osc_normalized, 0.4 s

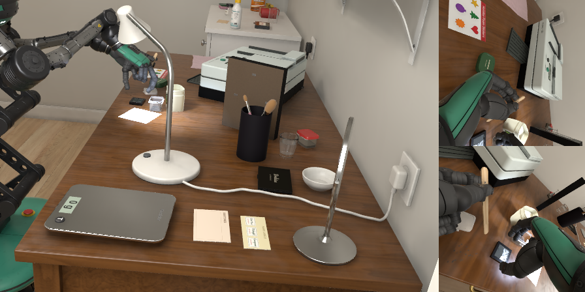R 483 92 52, 0 -4 -100, 100 -4 1, 54, tips 15 12 125, 24 82 125, 6 81 125, -10 40 66, -22 39 60. L 507 201 116, 89 -46 -5, -34 -73 60, 0, tips 14 -41 124, 23 -53 125, 6 -53 125, -11 -43 56, -22 -42 51. Base. Camera 737 -1382 529, 1 91 -41, 100 3 9

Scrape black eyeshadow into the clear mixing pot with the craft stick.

[-0.005, -0.002, -0.046, -0.008, 0.013, 0.000, -0.08, -0.001, 0.006, 0.005, 0.000, -0.014, 0.000, 0.000, -0.010, 0.000, 0.000, 0.000, 0.000, 0.000, 0.000, 0.000, -0.017, -0.216, -0.144, 0.091, -0.057, -0.060, 1.00, -0.001, -0.011, -0.005, 0.000, 0.000, 0.000, 0.000, 0.000, 0.000, 0.000, 0.000, 0.000, 0.000, 0.000, 0.000, 0.000, 0.000, 0.000]
